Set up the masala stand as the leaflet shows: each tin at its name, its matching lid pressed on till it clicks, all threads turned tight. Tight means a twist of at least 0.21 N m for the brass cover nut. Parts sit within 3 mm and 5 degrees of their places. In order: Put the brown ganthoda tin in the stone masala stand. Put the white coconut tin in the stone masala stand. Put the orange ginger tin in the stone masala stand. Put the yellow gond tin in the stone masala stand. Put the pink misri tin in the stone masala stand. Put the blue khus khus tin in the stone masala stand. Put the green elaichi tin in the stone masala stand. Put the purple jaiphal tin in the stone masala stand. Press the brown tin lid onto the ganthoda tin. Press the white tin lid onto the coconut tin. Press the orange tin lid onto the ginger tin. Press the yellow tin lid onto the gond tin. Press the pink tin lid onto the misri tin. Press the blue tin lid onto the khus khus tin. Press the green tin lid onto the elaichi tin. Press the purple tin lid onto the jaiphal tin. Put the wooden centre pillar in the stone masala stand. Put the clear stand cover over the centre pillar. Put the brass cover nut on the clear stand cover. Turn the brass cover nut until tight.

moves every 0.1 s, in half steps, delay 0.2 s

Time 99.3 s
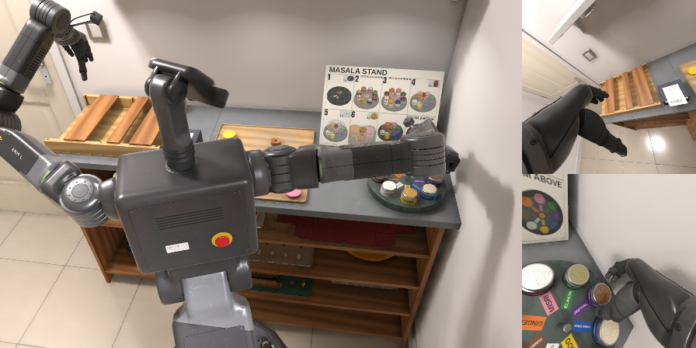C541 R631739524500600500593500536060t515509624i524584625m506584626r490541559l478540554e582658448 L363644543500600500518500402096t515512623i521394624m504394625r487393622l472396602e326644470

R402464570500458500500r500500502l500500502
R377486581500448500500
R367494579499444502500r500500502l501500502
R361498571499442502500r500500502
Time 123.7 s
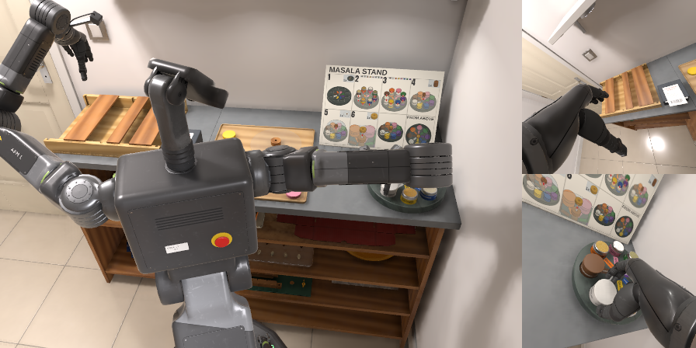C541 R591744514494600506557498582058t515510625i524584626m505582625r490542558l478541552e578650428 L363644542500600500518500402096t515512623i521394624m504394625r487393622l472396602e327644471

R445462525498486499500l500500503
R410478541496478499500r500500502l500500502
R373492556496472499500r500500502l500500502
R351496563497466497500r500500502e522540554
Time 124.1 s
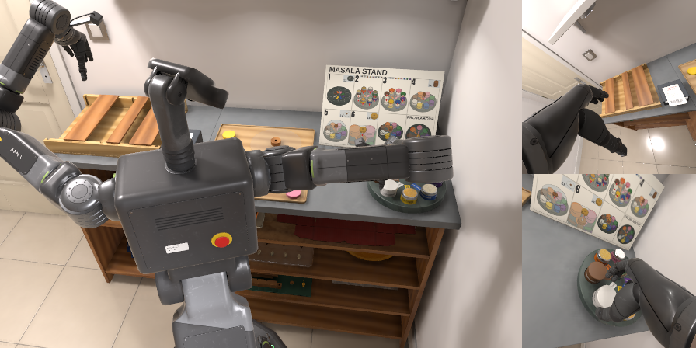C541 R585737517494600505552499586063t514508624i524585626m506585625r490541562l478540557e577645428 L363644542500600500518500402096t515512623i521394624m504394625r487393622l472396602e327644471

R341498564497464497500r500500502e523550569
R336498560497462497500
R335498555497464497500
R330498552499462497500
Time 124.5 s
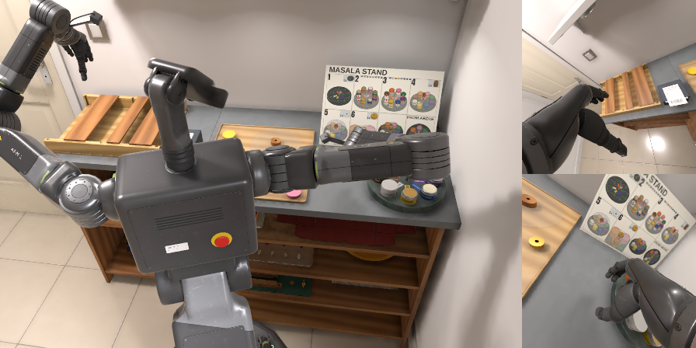C541 R557737528495600502532500595063t515508624i524585626m506585625r490541565l478540559e580651438 L363644543500600500518500402096t515512623i521394624m504394625r487393622l472396602e327643471

R329498547499462497500
R329500543499462497500
R328502538499462497500
R330510535499464497500e447576647
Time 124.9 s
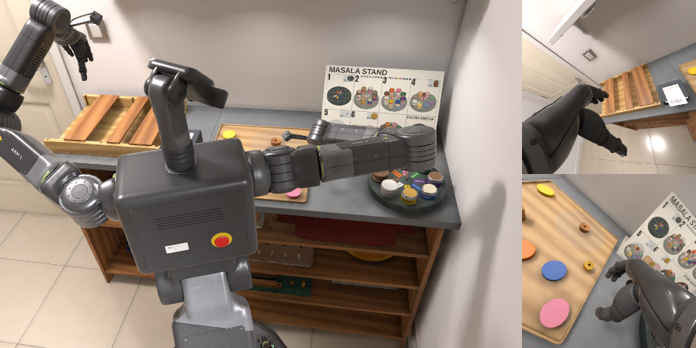C541 R526737537497600499508501600063t515508624i524585626m506585625r490541565l478540559e582663459 L363644543500600500518500402096t515512623i521394624m504394625r487393622l472396602e327644471

R338528529499466497500
R352544523499468496500
R383552515499474497500
R415546509500482500500
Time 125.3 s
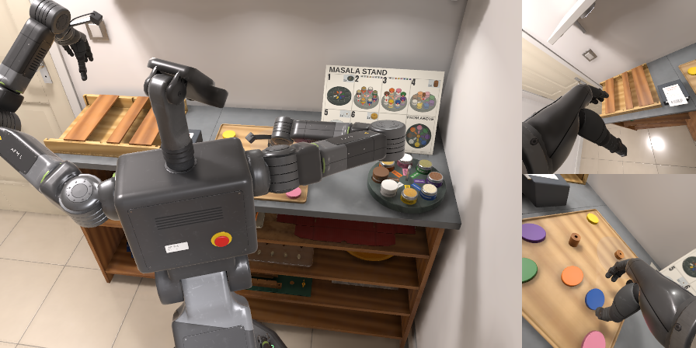C541 R492742544500600497482503598063t515508624i524585626m506585625r490541565l478540559e569681492 L362644543500600500518500402096t515512623i521394624m504394625r487393622l472396602e327643471

R451532502502490501500
R475518500
hold
hold
